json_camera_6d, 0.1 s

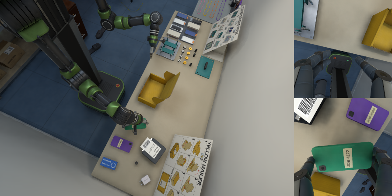R -76 170 928, -9 38 92, -99 6 -12, 126, tips 0 -78 143, 12 77 145, -12 77 145. L 39 -345 1086, -4 51 86, -19 84 -51, 60, tips 0 39 146, 12 -38 147, -12 -38 147. Base. Camera 1887, 8 -36 -93
{"right": {"position": [-0.076, 0.170, 0.928], "rotation": [0.098, 0.923, -0.372, -0.991, 0.056, -0.122], "gripper": 0.126, "thumb": [0.000, -0.078, 0.143], "index": [0.012, 0.077, 0.145], "middle": [-0.012, 0.077, 0.145]}, "left": {"position": [0.039, -0.345, 1.086], "rotation": [0.980, 0.186, -0.063, -0.192, 0.839, -0.509], "gripper": 0.060, "thumb": [0.000, 0.039, 0.146], "index": [0.012, -0.038, 0.147], "middle": [-0.012, -0.038, 0.147]}, "base": [0.000, 0.000, 0.000]}

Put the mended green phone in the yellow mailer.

{"right": {"position": [-0.069, 0.128, 0.927], "rotation": [0.392, 0.862, -0.320, -0.916, 0.334, -0.223], "gripper": 0.124, "thumb": [0.000, -0.061, 0.149], "index": [0.012, 0.064, 0.149], "middle": [-0.012, 0.063, 0.150]}, "left": {"position": [0.039, -0.345, 1.086], "rotation": [0.980, 0.186, -0.063, -0.192, 0.839, -0.510], "gripper": 0.060, "thumb": [0.000, 0.039, 0.146], "index": [0.012, -0.037, 0.147], "middle": [-0.012, -0.038, 0.147]}, "base": [0.000, 0.000, 0.000]}
